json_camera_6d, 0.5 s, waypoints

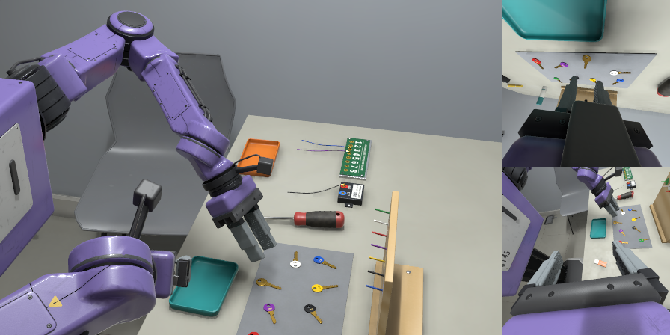R -135 121 870, -1 6 100, 100 8 1, 94. L 18 142 1235, 49 86 15, 48 -41 77, 34. Camera 827, 1 -86 -51
{"right": {"position": [-0.135, 0.121, 0.870], "rotation": [0.083, -0.995, 0.062, 0.996, 0.083, 0.008], "gripper": 0.094}, "left": {"position": [0.018, 0.142, 1.235], "rotation": [-0.727, 0.305, 0.615, 0.484, -0.406, 0.775], "gripper": 0.034}}

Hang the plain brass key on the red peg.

{"right": {"position": [-0.135, 0.121, 0.870], "rotation": [0.083, -0.995, 0.061, 0.997, 0.083, 0.008], "gripper": 0.094}, "left": {"position": [0.023, 0.200, 1.254], "rotation": [-0.753, 0.273, 0.599, 0.446, -0.457, 0.769], "gripper": 0.034}}
